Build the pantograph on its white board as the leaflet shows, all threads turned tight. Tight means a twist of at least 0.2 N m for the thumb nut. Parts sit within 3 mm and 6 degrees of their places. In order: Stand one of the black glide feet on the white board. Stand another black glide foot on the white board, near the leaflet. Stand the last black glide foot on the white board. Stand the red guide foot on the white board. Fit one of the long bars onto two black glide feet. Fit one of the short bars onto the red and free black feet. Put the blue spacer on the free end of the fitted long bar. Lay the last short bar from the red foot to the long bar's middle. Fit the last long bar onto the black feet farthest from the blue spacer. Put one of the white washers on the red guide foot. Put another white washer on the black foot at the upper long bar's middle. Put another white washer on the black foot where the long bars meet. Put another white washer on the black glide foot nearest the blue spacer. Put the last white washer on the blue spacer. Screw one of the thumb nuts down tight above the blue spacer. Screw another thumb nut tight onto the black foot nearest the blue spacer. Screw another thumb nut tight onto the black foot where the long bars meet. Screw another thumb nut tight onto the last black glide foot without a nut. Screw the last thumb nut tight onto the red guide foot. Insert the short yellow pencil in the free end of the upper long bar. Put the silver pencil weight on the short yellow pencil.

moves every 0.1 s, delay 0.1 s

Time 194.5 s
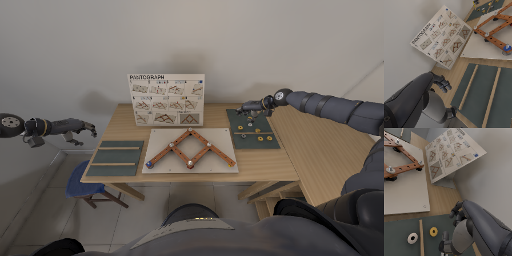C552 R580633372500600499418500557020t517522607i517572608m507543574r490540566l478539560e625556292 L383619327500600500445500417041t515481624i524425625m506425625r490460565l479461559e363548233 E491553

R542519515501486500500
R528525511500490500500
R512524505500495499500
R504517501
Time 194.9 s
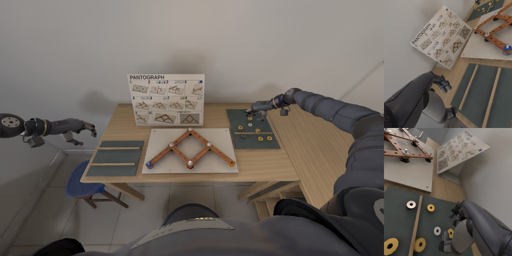C552 R593643376499600499410499544020t517522607i517572608m507543574r490540566l478539560e619564297 L383619327500600500445500417041t515481624i524425625m506425625r490460565l479461559e363548233 E491553

R501510500
R500505500
hold
R500501500
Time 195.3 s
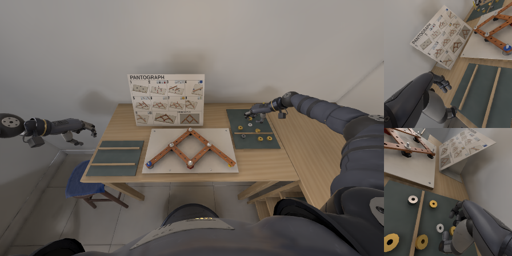C552 R593646377500600500410500544020t517522607i517572608m507543574r490540566l478539560e618565298 L383619327500600500445500417041t515481624i524425625m506425625r490460565l479461559e363548233 E491553

hold
hold
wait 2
R500510500
R500520500
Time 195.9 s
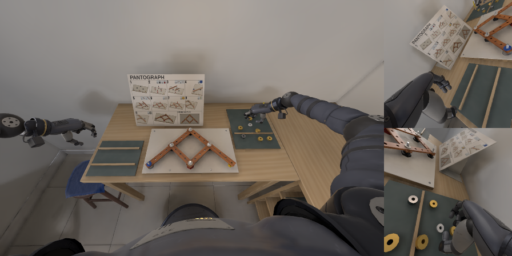C552 R593646377500600500410500544020t517522607i517572608m507543574r490540566l478539560e617566298 L383619327500600500444500417041t515481624i524425625m506425625r490460565l479461559e363548233 E491553

R499521500e492509505
R500517500
R500511500
R500506499
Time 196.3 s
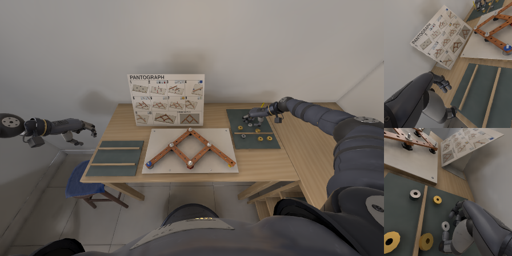C552 R593655376500600500410500544020t517522607i517572608m507543574r490540566l478539560e614570300 L383619327500600500444500417041t515481624i524425625m506425625r490460565l479461559e363548233 E491553

hold
hold
R500500500t500504500i500496500
Rt500505500i500495500
Ri500495500
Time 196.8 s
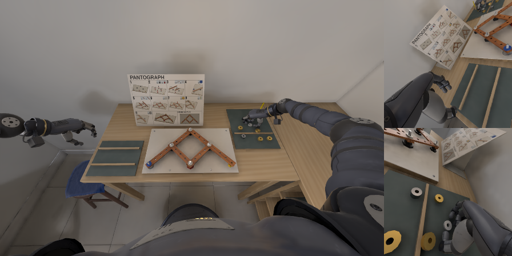C552 R593656376500600500410500544018t517524607i517570608m507543574r490540566l478539560e614571300 L383619327500600500445500417041t515481624i524425625m506425625r490460565l479461559e363548233 E491553

Ri501495500
Rt500502500i500495500
R500500500i501495500
Rt501503500i501495500
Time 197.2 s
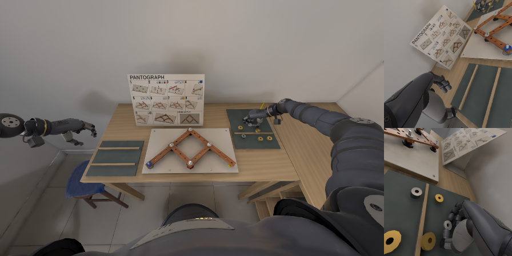C552 R593656376500600500410500544011t517528607i518564608m507543574r490540566l478539560e614571300 L383619327500600500445500417041t515481624i524425625m506425625r490460565l479461559e363548233 E491553

Rt501503500i501495500
Rt500500499i500499499
Rt500502498i500497498m500500499r500500499l501500499
Rt500505497i500496497m500500497r500500497l501500497
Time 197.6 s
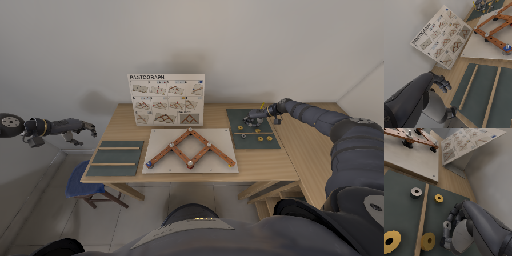C552 R593656376500600500410500544009t517528607i518561608m507543574r490540566l478539560e614571300 L383619327500600500445500417041t515481624i524425625m506425625r490460565l479461559e363548233 E491553

Ri501495498
Rt500504498m500500497r500500497
Rm500500497r500500497l501501497
Rm500500497
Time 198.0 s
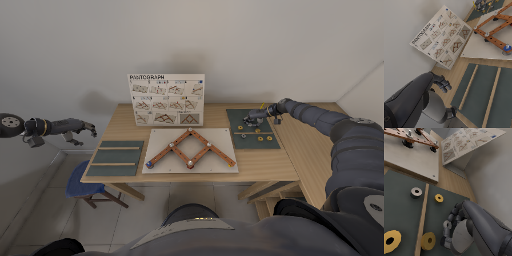C552 R593656376500600500410500544008t518530607i518562608m507543570r490540562l479539557e614571300 L383619327500600500445500417041t515481624i524425625m506425625r490460565l479461559e363548233 E491553

Rm500500497r500500497
Rm500500497r500501497l500500498
R500500500
R500496500m500500497r500501497l500500498
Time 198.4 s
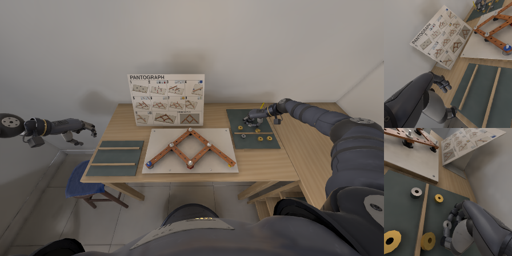C552 R593656376500600500410500544007t518530607i518562608m507544567r490541559l479540553e614570300 L383619327500600500445500417041t515481624i524425625m506425625r490460565l479461559e363548233 E491553

R500490500
R500479500
R498468499i501494497m500501498r499501499l500501499
R490459495
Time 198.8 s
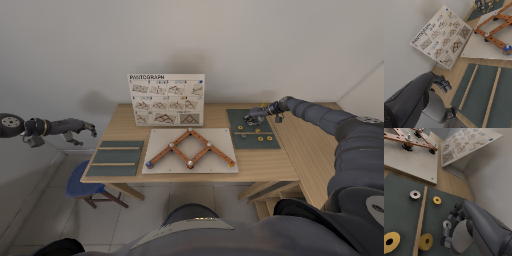C552 R593649376500600500410500544007t518530607i518562608m507544564r490541557l479540552e618565298 L383619327500600500445500417041t515481624i524425625m506425625r490460565l479461559e363548233 E491553

R480458490e517473486
R467470484500501500500e514477487
R456484480e510486488
R451494477500501501500e505491495
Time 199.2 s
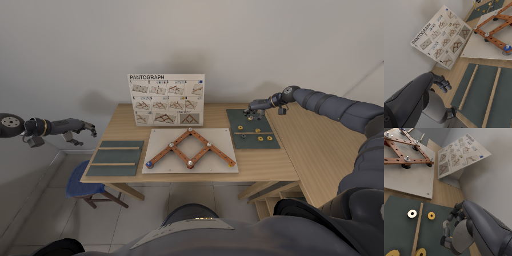C552 R581634371501600500411500545008t518530607i518562608m507545563r490542556l478541551e624556292 L383619327500600500444500417041t515481624i524425625m506425625r490460565l479461559e363548233 E491553

R451498477e502494498
R450499477499501500500e499495502
R450500476e496496506
R450500476500501501500e494495509
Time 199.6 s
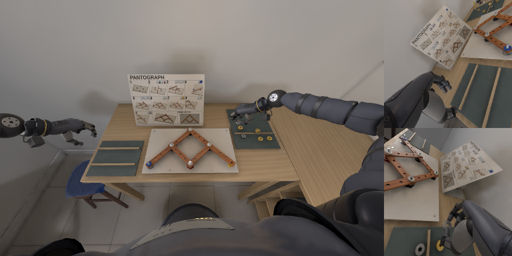C552 R559633361501600500411501546008t518530607i518562608m507545563r490542556l478541551e624554293 L383619327500600500445500417041t515481624i524425625m506425625r490460565l479461559e363548233 E491553

R451500477500502501500e490493514
R451499477
R450499477
R450500477500501500500
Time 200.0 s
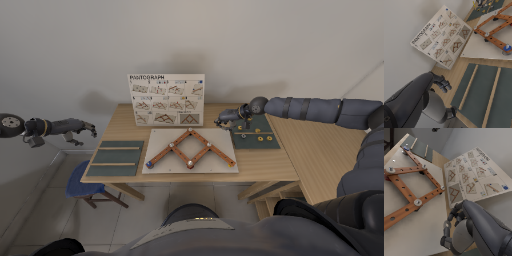C552 R537633350500600500412500547008t518530607i518562608m507545563r490542556l478541551e618552300 L383619327500600500444500417041t515481624i524425625m506425625r490460565l479461559e363548233 E491553

R451500477500502500500
R451500477
R451500477
R451500477500501501500e468514522
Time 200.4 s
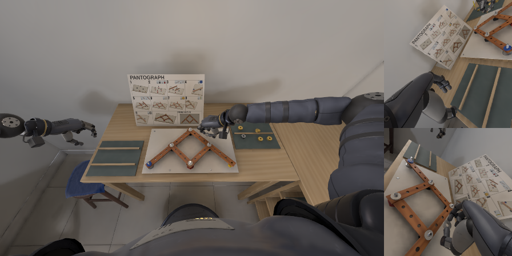C552 R515633340500600500413500548008t518530607i518562608m507545563r490542556l478541551e607557310 L383619327500600500445500417041t515481624i524425625m506425625r490460565l479461559e363548233 E491553

R451500477500502501500
R451499477
R451499476500501500500
R451500476500501500500
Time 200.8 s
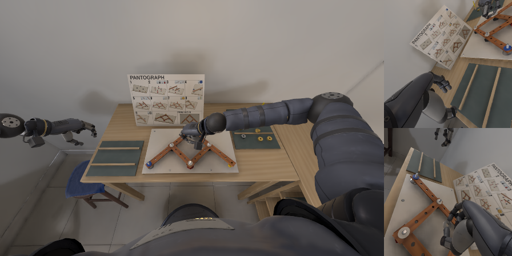C552 R493633329500600500413500550008t518530607i518562608m507545563r490542556l478541551e590565318 L383619327500600500445500417041t515481624i524425625m506425625r490460565l479461559e363548233 E491553

R451500477500501500500e451513515
R451500477500501500500e448511512
R450499477500501500500e447514507
R451500477500501500500e447513503
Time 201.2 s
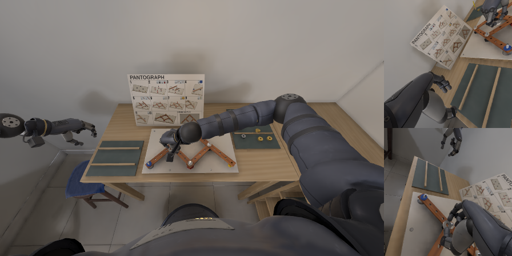C552 R471633318500600500414500551008t518530607i518562608m507545563r490542556l478541551e568571323 L383619327500600500445500417041t515481624i524425625m506425625r490460565l479461559e363548233 E491553

R454501478e449510500
R464502482501501501500e460509497
R476503488
R487504494
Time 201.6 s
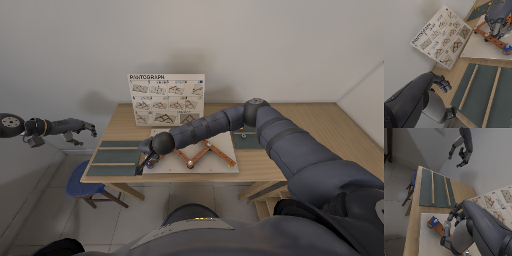C552 R453633310500600500415500553008t518530607i518562608m507545563r490542556l478541551e550575323 L383619327500600500444500417041t515481624i524425625m506425625r490460565l479461559e364548233 E491553

R495504497500500500500
R500503500
R500502500
R500501500
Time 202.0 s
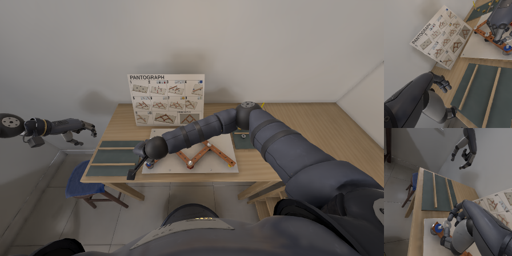C552 R451635309500600500415500553008t518530607i518562608m507545563r490542556l478541551e548576322 L383619327500600500445500417041t515481624i524425625m506425625r490460565l479461559e363548233 E491553

hold
hold
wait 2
R500506500
R500512500499500500500
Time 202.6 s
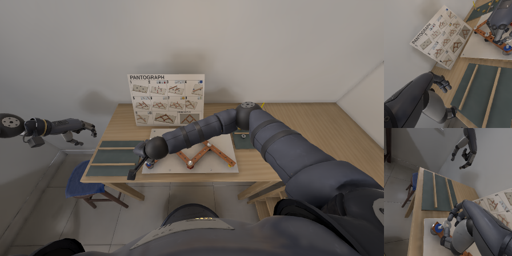C552 R451636309500600500415500553008t518530607i518562608m507545563r490542556l478541551e548576322 L383619327500600500445500417041t515481624i524425625m506425625r490460565l479461559e363548233 E491553

R500512500
R500508500
R500506500
R500505500t499502498i501493496m500501500r500501499l500501500
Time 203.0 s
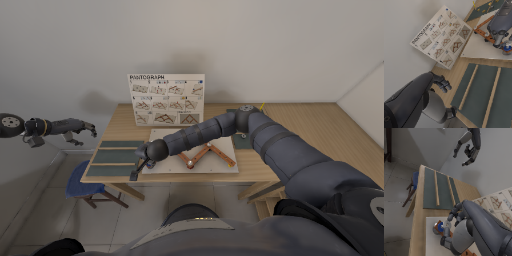C552 R451640309500600499415500553008t518530607i518562608m507545563r490542556l478541551e548579321 L383619327500600500444500417041t515481624i524425625m506425625r490460565l479461559e363548233 E491553

R500504500
R500503500
R500503500
R500503500
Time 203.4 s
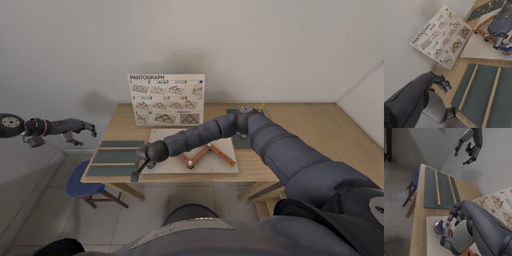C552 R450642309500600499415500553008t518530607i518562608m507545563r490543556l478542551e548580320 L383619327500600500445500417041t515481624i524425625m506425625r490460565l479461559e363548233 E491553

R500502500
hold
hold
R501503500
R501505500
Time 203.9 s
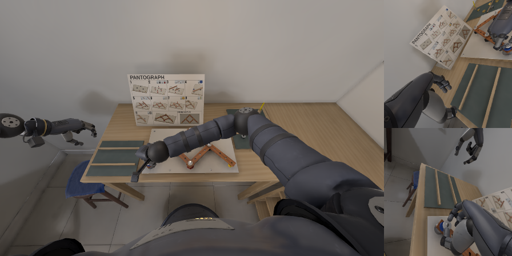C552 R450643309500600500415500553008t518530607i518562608m507545563r490543556l478542551e548581320 L383619327500600500445500417041t515481624i524425625m506425625r490460565l479461559e363548233 E491553

R500506500
R500505500t499502499i501495498
Rt500501499i500498499
Rt500499500i500501500
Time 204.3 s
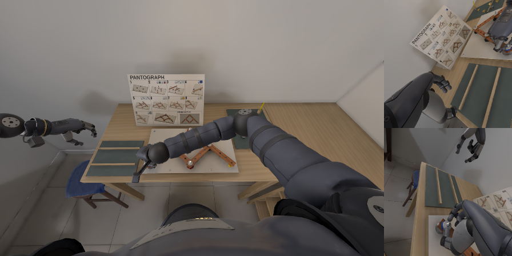C552 R450645309500600499415500553008t517530607i518562608m507545563r490543556l478542551e548582320 L383619327500600500445500417041t515481624i524425625m506425625r490460565l479461559e363548233 E491553

Rt500497500i500502500
Rt500496501i500504500
Rt500493501i499508500m500499503r500499502l500499502
Rt500495500m500498507r500499504l501498503
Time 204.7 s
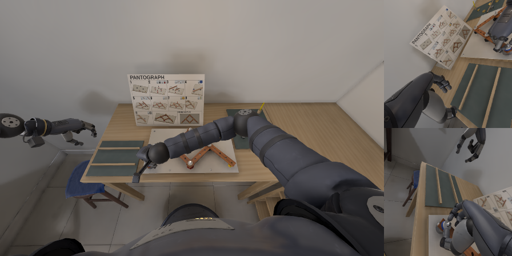C552 R451645309500600499415500553013t517527607i518565608m507545563r490543556l478542551e548582320 L383619327500600500445500417041t515481624i524425625m506425625r490460565l479461559e363548233 E491553

Rt499497499m500498507r500497505l501498506
Rt499500499m500499507r500499506l501499503
Rm500500505
Rr500501504l500500502
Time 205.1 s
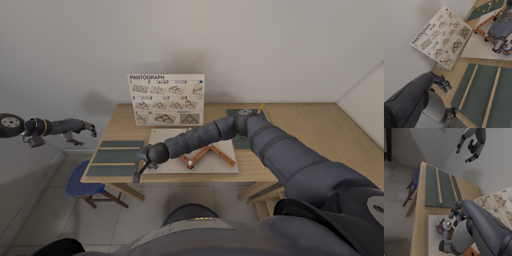C552 R451645309500600499415500553019t517523607i517570608m507543571r490540562l479540556e548582320 L383619327500600500445500417041t515481624i524425625m506425625r490460565l479461559e363548233 E491553

Rr500500502
Rr500500502
Rm500500501l500500502
hold
Rl501500501
R500494500e499493503
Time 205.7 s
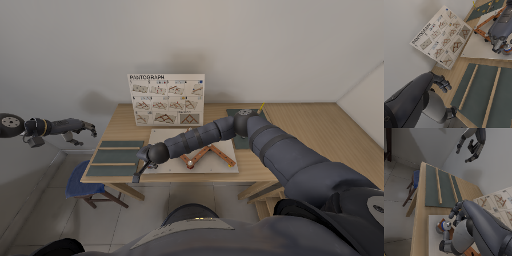C552 R451645309500600499415500553019t516523607i517570608m507543574r490541566l478539559e548582320 L383619327500600500445500417041t515481624i524425625m506425625r490460565l479461559e363548233 E491553

R500487500
R500478499
R501471500
R500473500
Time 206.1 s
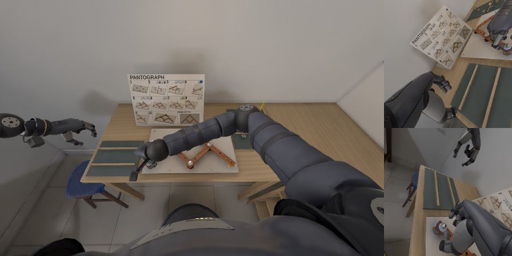C552 R451636309500600500415500553019t516523607i517570608m507543574r490541566l479539559e548576322 L383619327500600500445500417041t515481624i524425625m506425625r490460565l479461559e363548233 E491553

R500480500
R500489500
hold
hold
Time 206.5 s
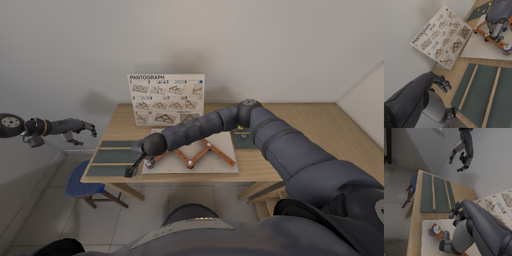C552 R451631309500600500415500553019t516523607i517570608m507543574r490541566l479539559e548574323 L383619327500600500444500417041t515481624i524425625m506425625r490460565l479461559e363548233 E491553

hold
Rt501498504i499504506m499500504
Rt501489513i500515515m499502521
Rt502477517i501527516m498523542
Rt498470512i507526510m500555545
Rt499476504i506518502m501554529
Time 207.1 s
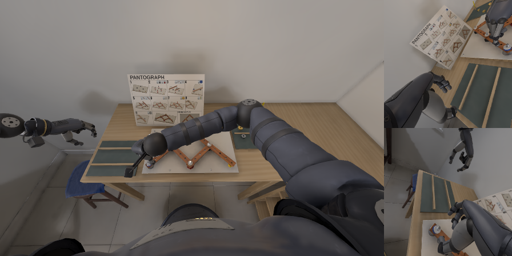C552 R451631309500600499415500553064t518502624i518597625m504564617r490541566l479539559e548574323 L383619327500600500445500417041t515481624i524425625m506425625r490460565l479461559e363548233 E491553

Rt498488500i505508500m502536510
Rt499495499i502504499m501518500
hold
Rt499503501i501497501m500500499
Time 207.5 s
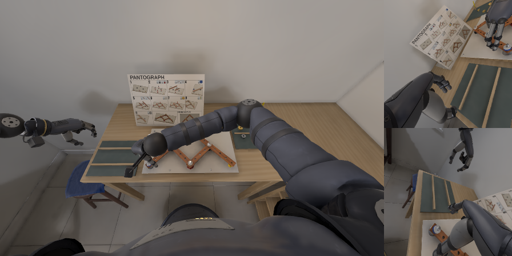C552 R451631309500600499415500553096t515489623i523606624m506604626r490541566l479539559e548574323 L383619327500600500445500417041t515481624i524425625m506425625r490460565l479461559e363548233 E491553

R506500502t500512501i500488501m500490499
R513500506m500489500e513495503
R525500512500499500500t500512500i500489500m500488500e527492504
R538500518t499510499i500490499m500488500e541491503
